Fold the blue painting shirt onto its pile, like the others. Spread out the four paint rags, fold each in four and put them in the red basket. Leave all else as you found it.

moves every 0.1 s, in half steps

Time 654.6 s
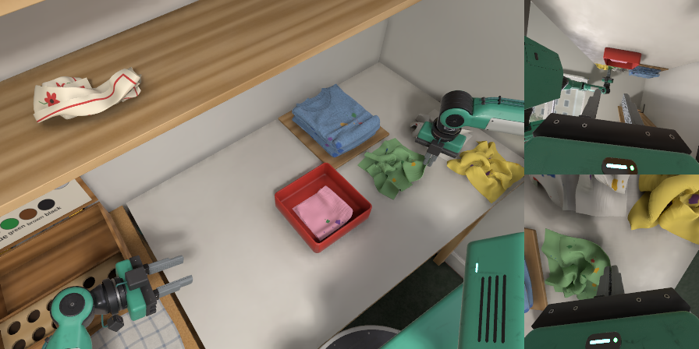C554 R607717413500600500582500443002e693661375 L448681323582534546451500587040e420672206

R485424503498500504500
R482426503496498505500
R482426503496498505500
R481424504496500505500
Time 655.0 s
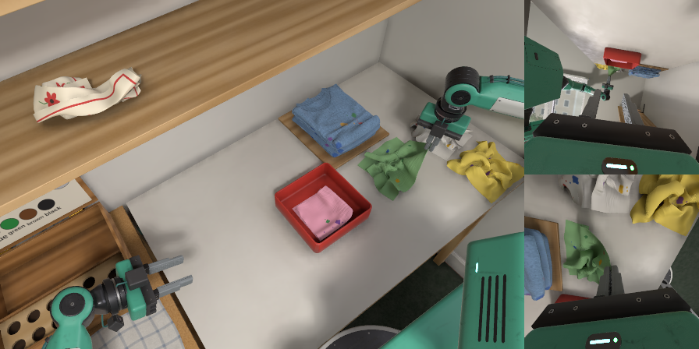C554 R603700414496600498583502444002e691657378 L448681323582534546451500587040e420672206

R481424501497500507500
R481426501497500507500e483466510
R481426501496500508500e480460509
R480424499495500506500e476462512
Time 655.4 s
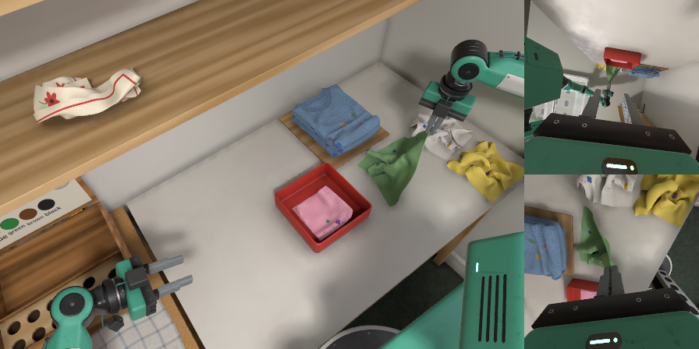C554 R599683415491599495582504443002e688650379 L448681323582534546451500587040e420671206

R480426497496500505500
R480426497497500507500
R481426494496498508500
R481426491496498508500
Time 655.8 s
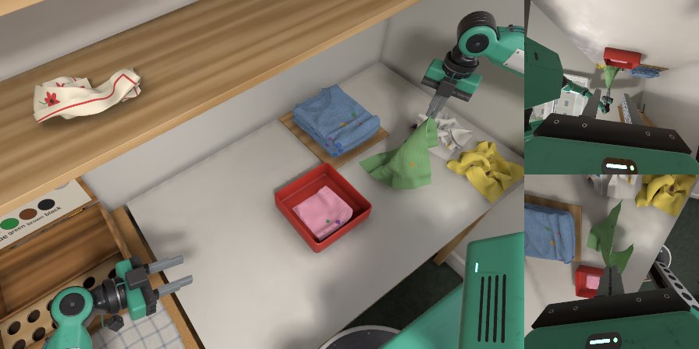C554 R594667414486599492582507444002e683644382 L448681323582534546451500587040e420672206

R480422489497500510500e479464505
R481418487495500511500e478460503
R480416485495498511500e475458503
R477416485495498511500
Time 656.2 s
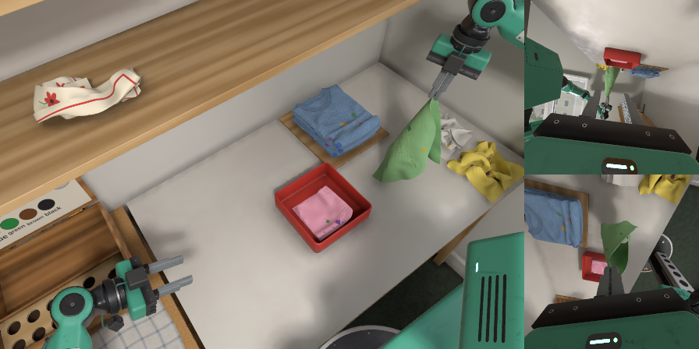C554 R590651412480597489582511444002e679637382 L448681323582534546451500587040e420671206

R473420482494498512500
R472426481494498512500
R471438479496498512500
R467450474496500512500
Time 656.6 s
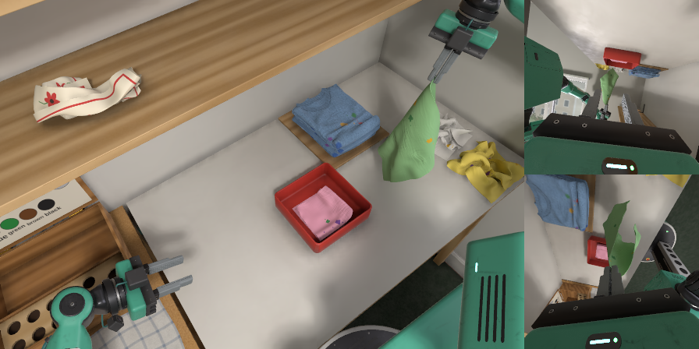C554 R583634408471595485581516444002e674630383 L448681323582534546451500587040e420671206

R461462469495498511500e478472501
R455472464494498509500e474470501
R447476456496498508500e471474504
R441480451496496508500e467474506
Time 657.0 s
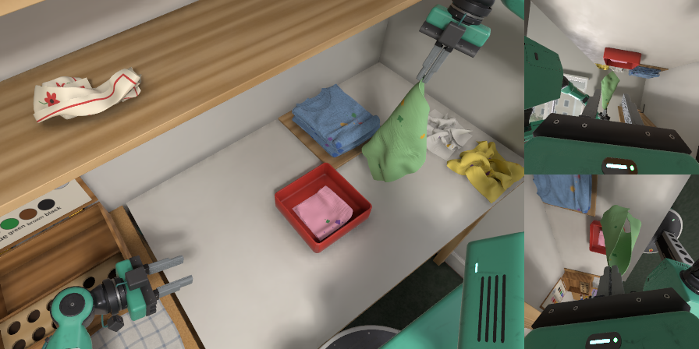C554 R574628401466592482581519445002e669625384 L448681323582534546451500587040e420672206

R435482446496496508500e465472505
R432486445496498508500e463474507
R433492447496498508500e461476508
R435498450496496508500e460478506
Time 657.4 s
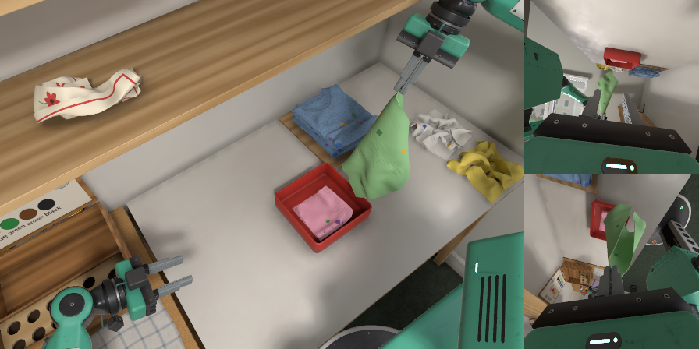C554 R559625390462590479581522446002e661620385 L448681323582534546451500587040e420671206

R437500452e457478506
R436502455498498504500e453476506
R436502455e450474506
R437502456500496503500e449474504
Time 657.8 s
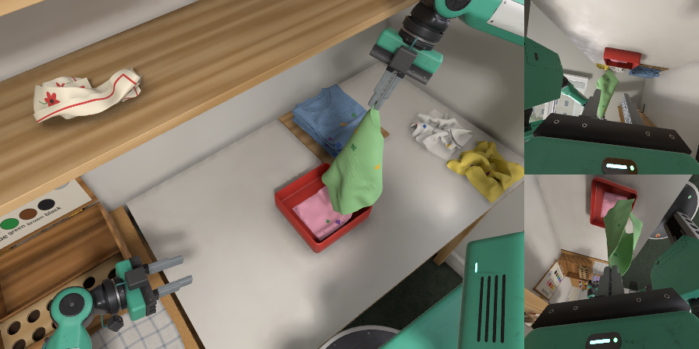C554 R543625379460588476582523447002e652615386 L448681323582534546451500587040e420671206

R437502456500496503500e447474501
R436502457498498504500e444476500
R436504457498498504500e444478500
R437504459e441478500
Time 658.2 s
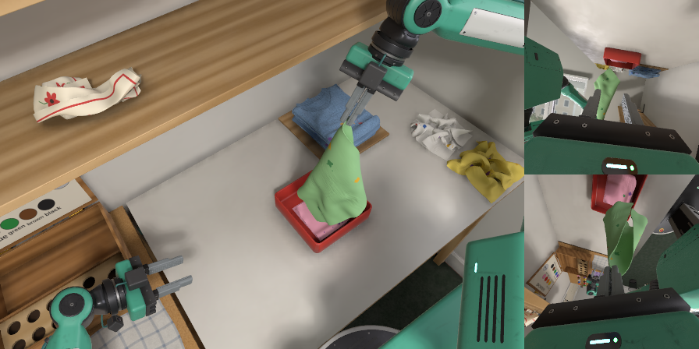C554 R528625370459588474583524449002e641609386 L447681323582534546451500587040e420671206

R438506461498498501500e439480497
R435508460e438480495
R436512462501498502500e438482495
R437516463501498502500e438486495
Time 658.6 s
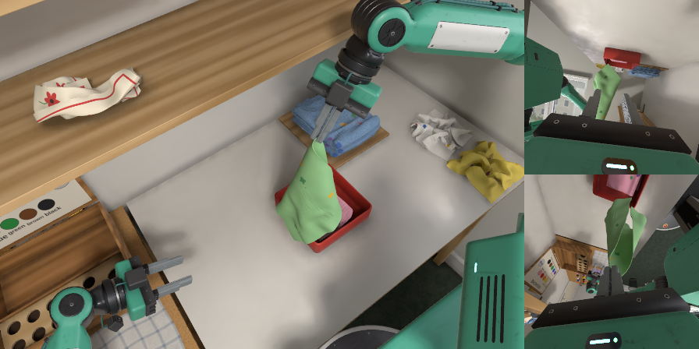C554 R514627362459588474583524450002e628605385 L447681323582534546451500587040e420671206

R440518467e439490494
R445518470e442492494
R457516477e452494495
R471512484e468496496
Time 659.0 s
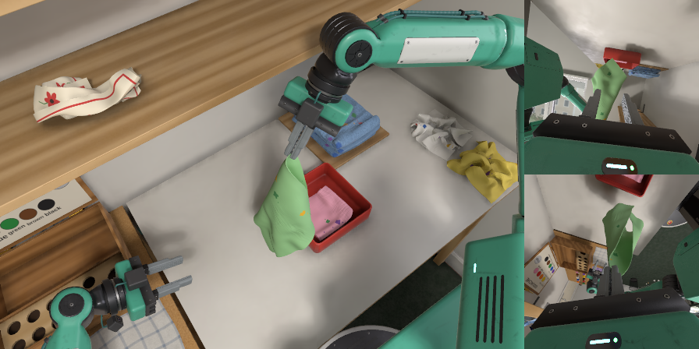C554 R502631356459587474583524450002e617603384 L447681323582534546451500587040e420671206

R489506491e480498497
R499502496e492500499
Re496500501
R504500499500498500500
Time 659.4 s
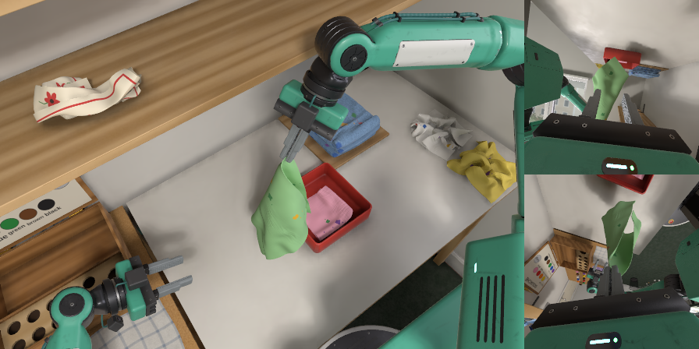C554 R501631356459587474583524450002e615603384 L448680323582534546451500587040e420671206

hold
hold
hold
hold
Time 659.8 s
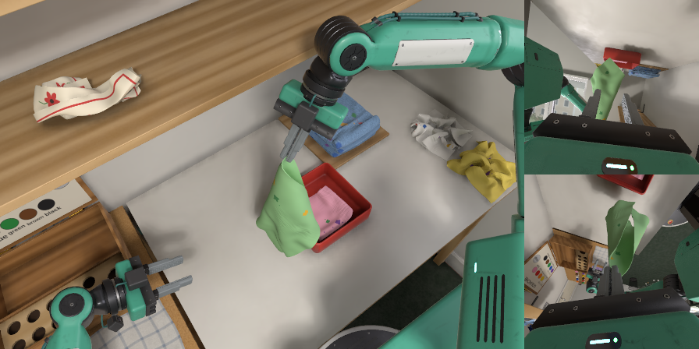C554 R501631356459587473584524451002e615603384 L447681323582534546451500587040e420671206

R504502499
hold
hold
R504500499
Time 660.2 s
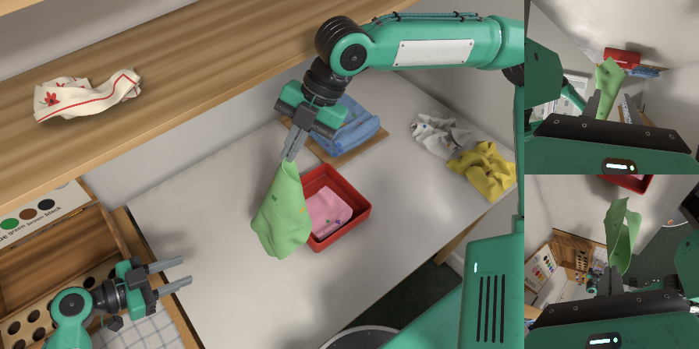C554 R501631356459587473584524451002e615603384 L447681323582534546451500587040e420671206

hold
hold
hold
hold
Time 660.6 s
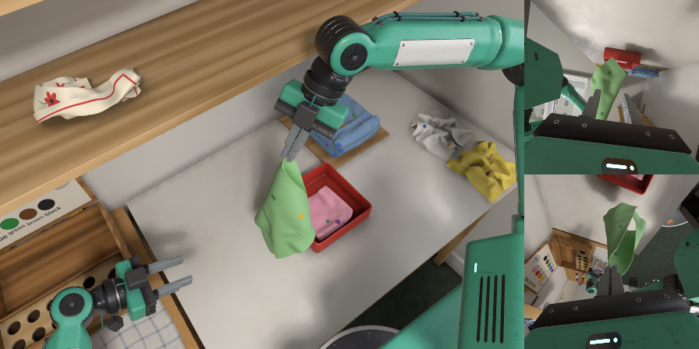C554 R501631356459587473584524451002e615603384 L447681323582534546451500587040e420671206

hold
hold
hold
hold
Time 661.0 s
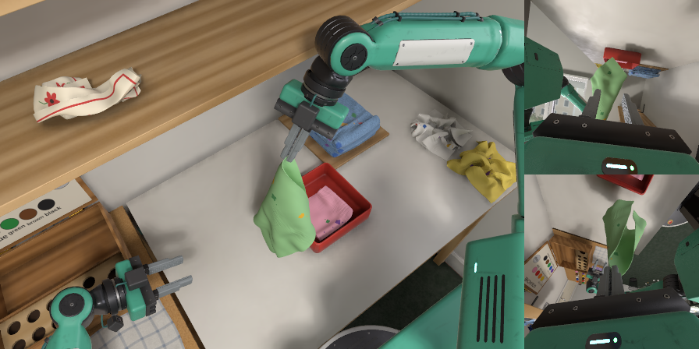C554 R501631356459587473584524451002e615603384 L447681323582534546451500587040e420671206

hold
hold
hold
hold
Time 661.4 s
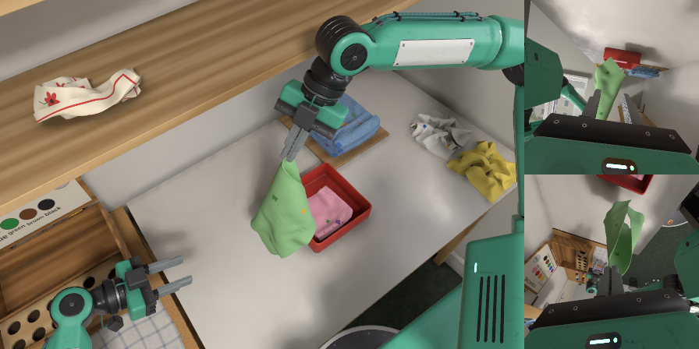C554 R501631356459587473584524451002e615603384 L447681323582534546451500587040e420671206

hold
hold
hold
hold
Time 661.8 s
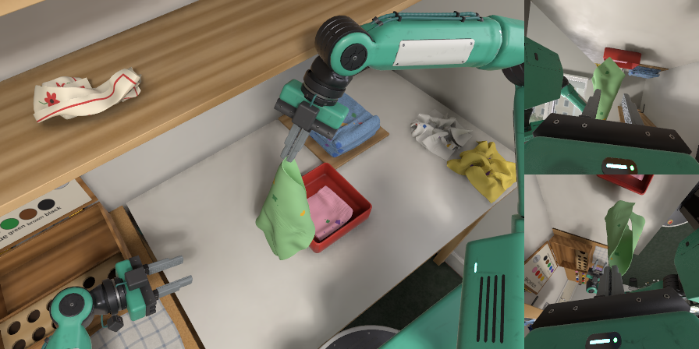C554 R501631356459587473584524451002e615603384 L447681323582534546451500587040e420671206

hold
hold
hold
hold
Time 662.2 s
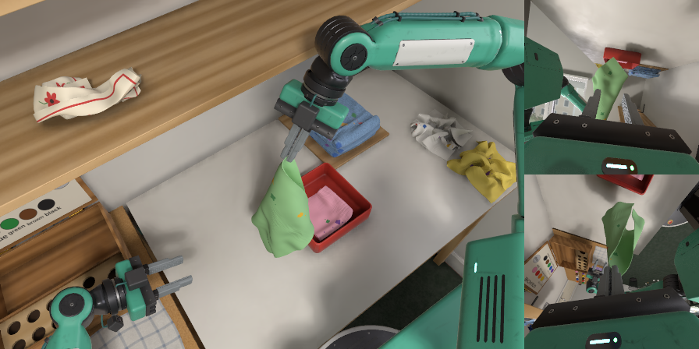C554 R501631356459587473584524451002e615603384 L447681323582534546451500587040e420671206

hold
hold
hold
hold
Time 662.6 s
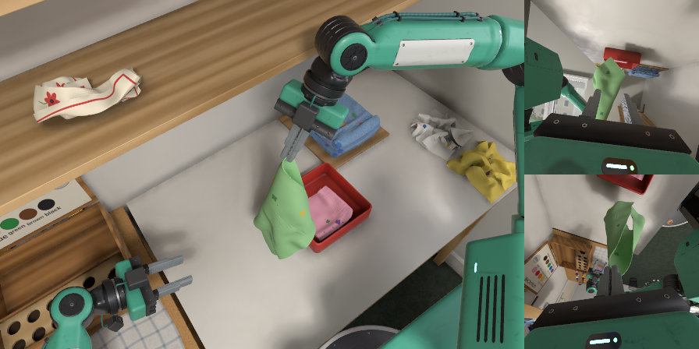C554 R501631356459587473584524451002e615603384 L447681323582534546451500587040e420671206

hold
R504502499502502499500
R504502499503506498500
R502502499505508494500
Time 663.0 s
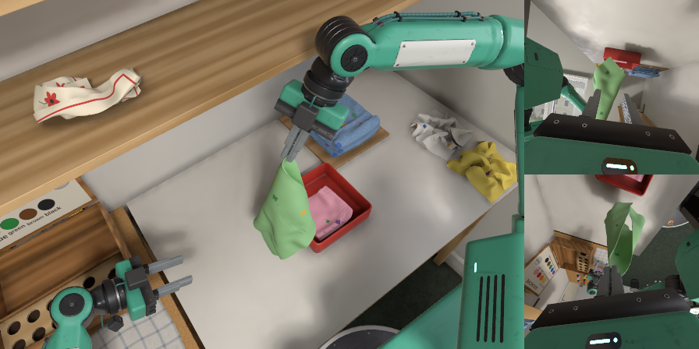C554 R502631356460588476583523449002e615602383 L447681323582534546451500587040e420671206

R502502499509510491500
R500502500510512490500
R503502500510514490500
R503502500509514489500e484474470
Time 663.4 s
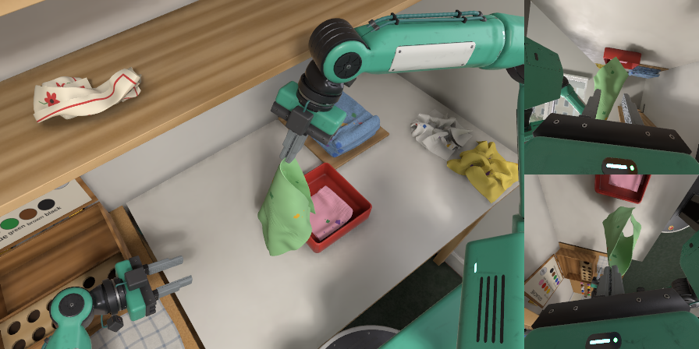C554 R501631356465593485580521443002e612598379 L447681323582534546451500587040e420671206

R503500500509512489500
R502502499510512490500
R502502499510514490500
R503502500511514487500
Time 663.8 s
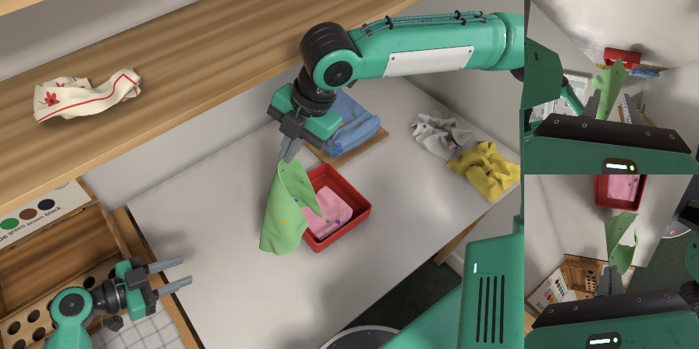C554 R501631356471596494576519438002e609593373 L447681323582534546451500587040e420671206

R503500500511512487500
R502502499510512490500
R503502498510514490500e480480468
R504500499510514490500
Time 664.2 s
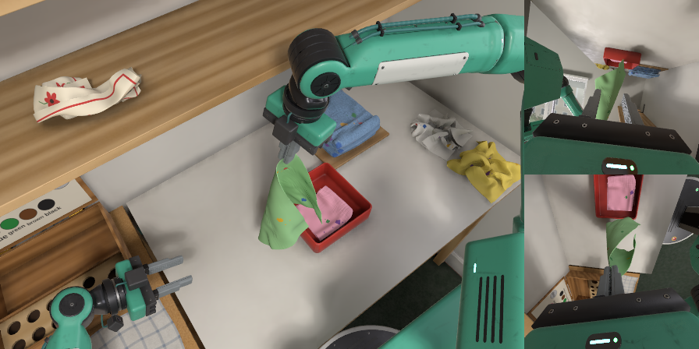C554 R501631356479598504571518432002e605589367 L447681323582534546451500587040e420671206

R503500498509514489500
R502502499509512489500
R503502500509512489500
R504500499510514490500
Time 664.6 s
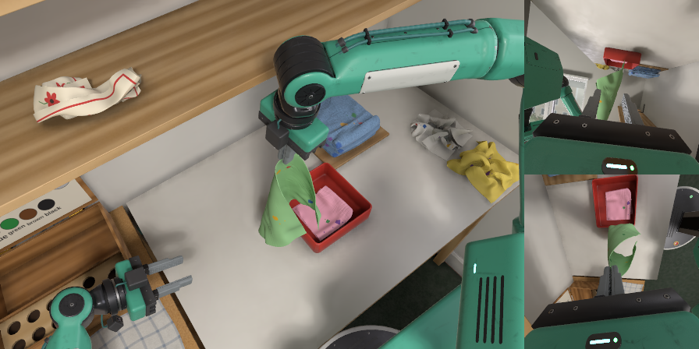C554 R501631356489599513565517426002e600586361 L447681323582534546451500587040e420672206

R504500499512514489500e474484467
R503500498512514489500
R503500498509512489500
R504502499509512489500
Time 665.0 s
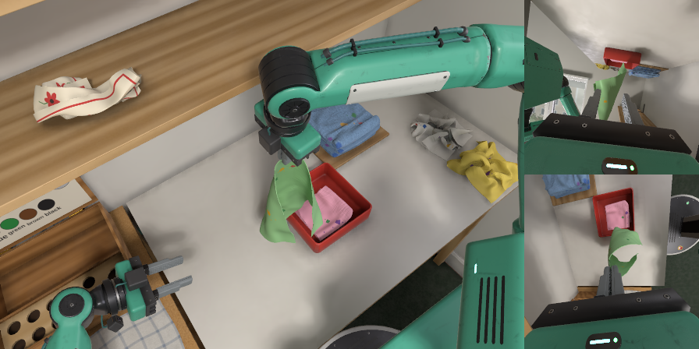C554 R501631356499598521559517421002e596583355 L447681323582534546451500587040e420671206

R503500500509514489500
R504500499510514490500
R503500498510512490500e472494468
R503500498510512490500
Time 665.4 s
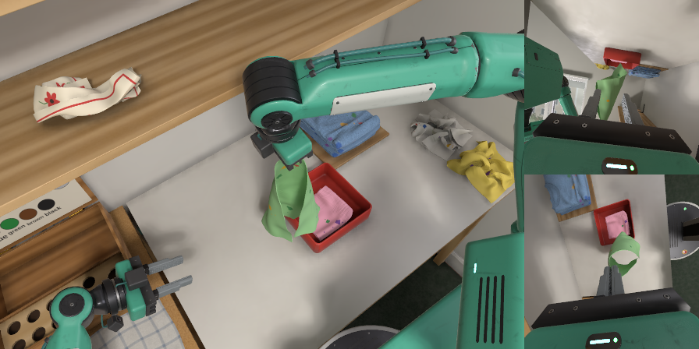C554 R501631356509596528553519417002e590582350 L447681323582534546451500587040e420671206

R503500498510512490500
R504500499507510493500
R504500499504506495500
hold
